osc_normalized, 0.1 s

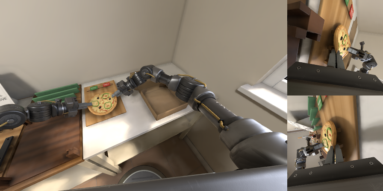R 584 151 54, -14 84 -52, 21 -49 -85, 4. L 521 293 54, 52 -68 -52, 22 -48 85, 2. Base. Head -5 47. Camera 130 -7 524, 68 -6 -73, -9 -100 0

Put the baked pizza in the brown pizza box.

[-0.001, 0.009, 0.051, -0.068, -0.041, 0.001, 0.97, 0.002, -0.007, 0.060, 0.080, 0.040, 0.000, 0.94, 0.000, 0.000, 0.000, 0.000, 0.000]
